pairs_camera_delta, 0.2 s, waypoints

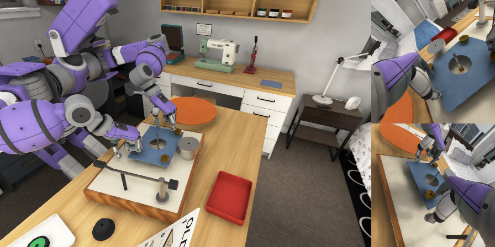R -191 97 651, -4 82 56, 91 -21 37, 32, tips 15 14 125, 14 78 125, 6 44 75, -10 40 66. L -83 14 780, -3 83 56, -91 -26 33, 30, tips 15 -14 124, 15 -76 125, 6 -44 75, -10 -40 67. Base. Camera 1423, 3 -83 -56

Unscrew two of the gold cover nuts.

R: position x=-2 y=-11 z=+15 rotation rx=+0.1 ry=-0.2 rz=-0.2 thumb thumb_x=+0 thumb_y=+0 thumb_z=+0 index index_x=+1 index_y=+1 index_z=+0 middle middle_x=+0 middle_y=+1 middle_z=+0 ring ring_x=+0 ring_y=+0 ring_z=+0 | L: position x=+5 y=+14 z=-19 rotation rx=+0.2 ry=+0.1 rz=+0.2 grip=+1 thumb thumb_x=+0 thumb_y=+0 thumb_z=+0 index index_x=+0 index_y=-3 index_z=+0 middle middle_x=+0 middle_y=+0 middle_z=+0 ring ring_x=+0 ring_y=+0 ring_z=+0 | base forward=+0 left=+0 turn_left=+0.0
